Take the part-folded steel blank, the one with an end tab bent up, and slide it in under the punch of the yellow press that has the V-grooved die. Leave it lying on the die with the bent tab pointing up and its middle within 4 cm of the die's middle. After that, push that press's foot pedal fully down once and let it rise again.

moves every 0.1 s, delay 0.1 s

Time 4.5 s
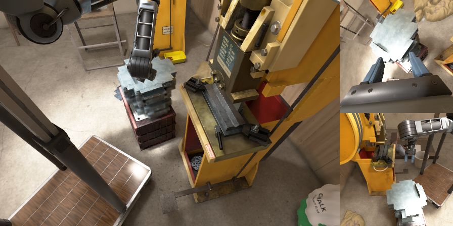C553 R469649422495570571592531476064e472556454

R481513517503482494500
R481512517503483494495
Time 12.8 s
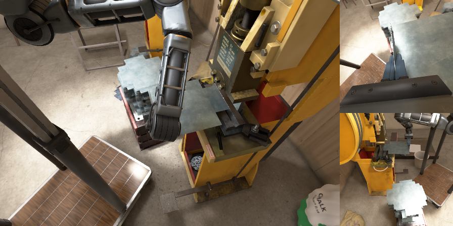C553 R484642358480564574596500527005e498553389

R539502509e500500504
R541502509501500497500e500500502
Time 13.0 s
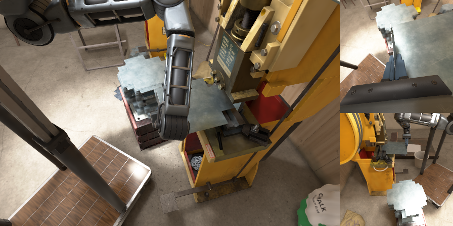C553 R491643360480564574596499527005e498554390

R542502509e500501500
R542502510502500497500e501506497
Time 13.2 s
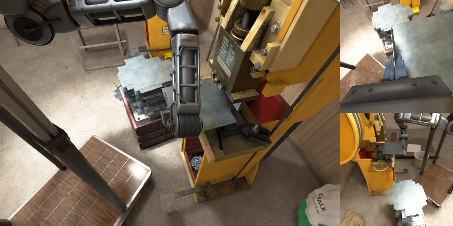C553 R500644362480564574596498527005e498554390

R542502510502501496500e501506497
R538503509e501506495
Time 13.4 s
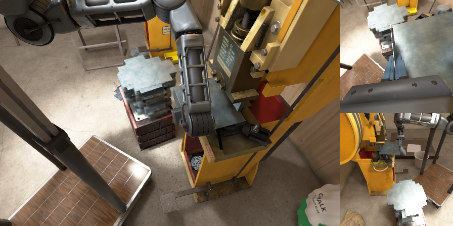C553 R510645364480563575596497527005e499555390

R533504507501500497500e501508494
R525505505e501509494
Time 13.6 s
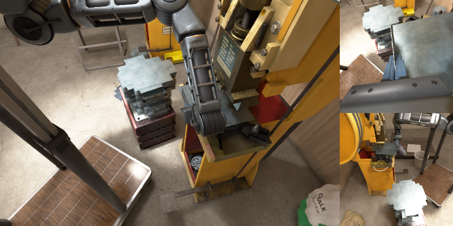C553 R518646366482563575596496527005e499557390

R517506504e501509495
R509508502e500506496
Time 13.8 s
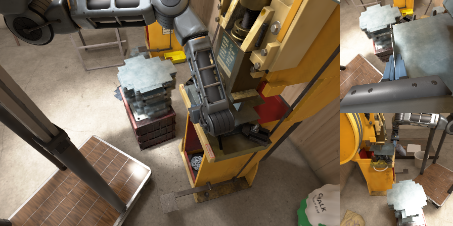C553 R524647368482563575596496527005e499559389

R504507501
R501503500
